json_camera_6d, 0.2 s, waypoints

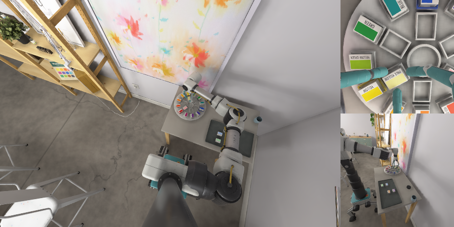R 169 -133 1217, 1 36 93, -80 56 -21, 35, tips 0 -24 199, 20 11 199, -20 12 199. Base. Camera 1128, 0 -36 -93
{"arm": {"position": [0.169, -0.133, 1.217], "rotation": [0.595, 0.747, -0.297, -0.804, 0.557, -0.210], "gripper": 0.035, "thumb": [0.000, -0.024, 0.199], "index": [0.020, 0.011, 0.199], "middle": [-0.020, 0.012, 0.199]}, "base": [0.000, 0.000, 0.000]}

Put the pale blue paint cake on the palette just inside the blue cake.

{"arm": {"position": [0.178, -0.126, 1.201], "rotation": [0.588, 0.756, -0.289, -0.809, 0.550, -0.206], "gripper": 0.035, "thumb": [0.000, -0.023, 0.199], "index": [0.020, 0.011, 0.199], "middle": [-0.021, 0.012, 0.199]}, "base": [0.000, 0.000, 0.000]}
